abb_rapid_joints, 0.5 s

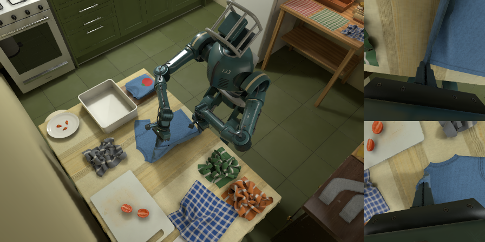R joints 81 0 -83 64 61 -76 71, 594 66 891, 39 10 -91, -8 -99 -14, 2. L joints 81 35 -102 127 74 -82 90, 308 98 814, -1 2 -100, -7 -100 -2, 3. Torso joints 347. Base. Camera 952 732 2180, -36 -45 -82, -79 61 1
T_ROB_R: MoveAbsJ [80.9,0.4,-83.4,63.7,60.8,-76.1,70.7], vmax, fine, tool0;
T_ROB_R: g_MoveTo 2.1;
T_ROB_L: MoveAbsJ [80.7,34.8,-102.0,126.6,74.0,-82.1,89.8], vmax, fine, tool0;
T_ROB_L: g_MoveTo 2.6;
Set_torso [347.1];
Set_base [0.0,0.0,0.0];

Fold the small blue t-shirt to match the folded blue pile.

T_ROB_R: MoveAbsJ [78.5,7.1,-82.9,68.6,61.0,-77.7,72.1], vmax, fine, tool0;
T_ROB_R: g_MoveTo 3.3;
T_ROB_L: MoveAbsJ [81.0,25.3,-103.0,122.0,75.2,-88.1,95.0], vmax, fine, tool0;
T_ROB_L: g_MoveTo 3.7;
Set_base [-0.2,-0.1,0.0];
